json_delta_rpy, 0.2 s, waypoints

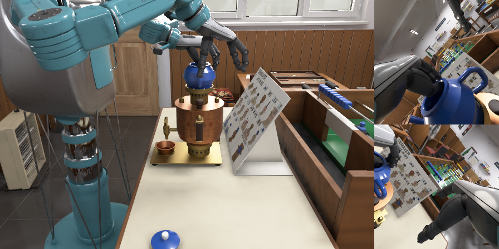R 530 -260 360, 8 3 -100, 94 34 9, 96, tips 15 -12 123, 24 103 125, 6 106 126. L 511 -79 327, 49 10 -86, -87 2 -50, 0, tips 15 -42 124, 24 -55 124, 5 -56 124. Base. Camera 471 -1015 529, -4 92 -40, 100 4 -1

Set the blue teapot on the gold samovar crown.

{"right": {"position": {"x": -0.1, "y": -0.1, "z": -0.2}, "thumb": {"thumb_x": 0.1, "thumb_y": -0.2, "thumb_z": 0.5}, "index": {"index_x": 0.1, "index_y": 2.5, "index_z": -0.9}, "middle": {"middle_x": -0.1, "middle_y": 0.2, "middle_z": 0.0}}, "left": {"position": {"x": -0.6, "y": -0.6, "z": -1.2}, "rotation": {"roll": 0.0, "pitch": 0.2, "yaw": -0.1}, "thumb": {"thumb_x": 3.9, "thumb_y": -25.0, "thumb_z": -12.0}, "index": {"index_x": -2.4, "index_y": 10.6, "index_z": -4.6}, "middle": {"middle_x": -0.1, "middle_y": 9.6, "middle_z": -4.7}}, "base": {"forward": 0.0, "left": 0.1, "turn_left": 0.0}}
